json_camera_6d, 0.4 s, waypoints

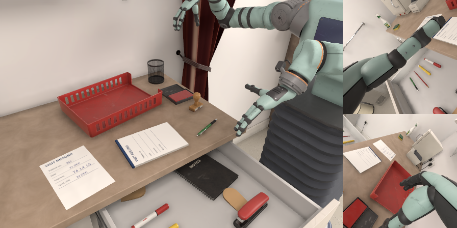R 64 -343 997, 0 82 57, -82 33 -48, 81, tips 13 -10 103, 18 89 104, 3 90 105. L 223 31 653, -7 83 55, 87 -21 44, 81, tips 103 -16 35, 21 -109 93, 3 -117 95. Camera 1493, 0 -82 -57
{"right": {"position": [0.064, -0.343, 0.997], "rotation": [0.577, 0.464, -0.672, -0.817, 0.326, -0.476], "gripper": 0.081, "thumb": [0.013, -0.010, 0.103], "index": [0.018, 0.089, 0.104], "middle": [0.003, 0.090, 0.105]}, "left": {"position": [0.223, 0.031, 0.653], "rotation": [-0.481, -0.512, 0.712, 0.873, -0.211, 0.439], "gripper": 0.081, "thumb": [0.103, -0.016, 0.035], "index": [0.021, -0.109, 0.093], "middle": [0.003, -0.117, 0.095]}}

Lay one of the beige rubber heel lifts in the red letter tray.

{"right": {"position": [0.064, -0.343, 0.998], "rotation": [0.577, 0.465, -0.671, -0.817, 0.325, -0.477], "gripper": 0.081, "thumb": [0.013, -0.010, 0.103], "index": [0.018, 0.089, 0.104], "middle": [0.003, 0.090, 0.105]}, "left": {"position": [0.227, 0.074, 0.644], "rotation": [-0.354, -0.559, 0.750, 0.919, -0.060, 0.389], "gripper": 0.081, "thumb": [0.104, -0.016, 0.034], "index": [0.020, -0.110, 0.093], "middle": [0.003, -0.117, 0.095]}}
